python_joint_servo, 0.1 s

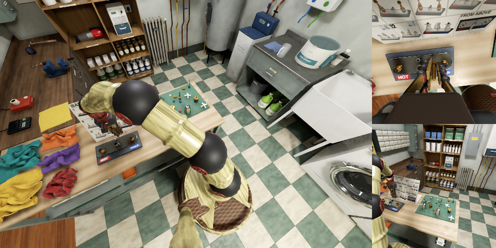R joints -41 28 23 75 0 54 41, 538 438 132, 0 -1 -100, 0 -100 1, 13. Torso joints 245. Base. Camera 40 172 860, 46 -19 -87, -38 -93 1
arm.servo_j([-0.714, 0.495, 0.395, 1.306, -0.008, 0.949, 0.720])
arm.gripper.move(0.013)
torso.move(0.245)
base.move(0.000, 0.000, 0.000)

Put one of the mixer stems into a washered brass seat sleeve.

arm.servo_j([-0.793, 0.579, 0.358, 1.208, 0.001, 0.994, 0.794])
arm.gripper.move(0.007)
